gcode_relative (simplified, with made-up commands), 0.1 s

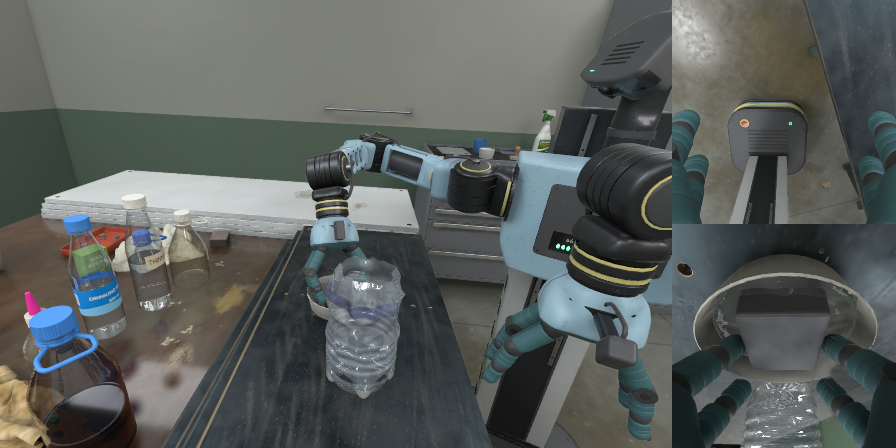R 376 -397 102, 38 33 -86, -65 76 0, 51, tips 19 -33 131, 19 34 131, -19 33 131, -19 -33 131. L 467 -86 151, 0 0 -100, 0 -100 0, 112, tips 19 66 131, 19 -66 131, -19 -66 131, -19 66 131. Camera 813 -192 440, -82 -41 -39, -46 89 4

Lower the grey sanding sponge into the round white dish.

T1 G91 G1 X0.0 Y0.0 Z0.0 A0.0 B0.0 C0.0 S51.4
